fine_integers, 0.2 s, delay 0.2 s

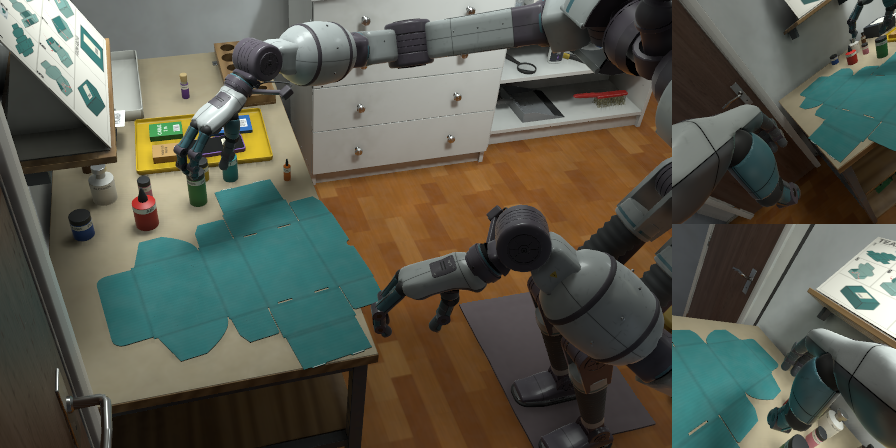R 969 -203 966, 25 18 -95, 78 54 31, 70, tips 21 13 153, 30 103 154, 6 103 154. L 689 321 973, 15 -3 -99, -98 14 -15, 68, tips 21 -14 153, 30 -102 155, 6 -103 154. Base. Camera 1041 1091 1913, -20 -73 -66, -97 25 2
96919,-20341,96633,13841,26265,4156,7025,2141,1253,15318,2968,10322,15449,561,10314,15450,68937,32142,97346,-19959,22975,-1842,6810,2148,-1400,15321,2973,-10228,15479,596,-10272,15443,0,0,0

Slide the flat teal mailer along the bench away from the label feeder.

98880,-20171,93788,13834,26208,4172,6956,2139,1297,15318,2966,10319,15386,567,10292,15447,79689,24722,96338,-18935,23061,-2835,7022,2161,-1304,15323,2973,-10255,15489,595,-10305,15449,18,7,-1
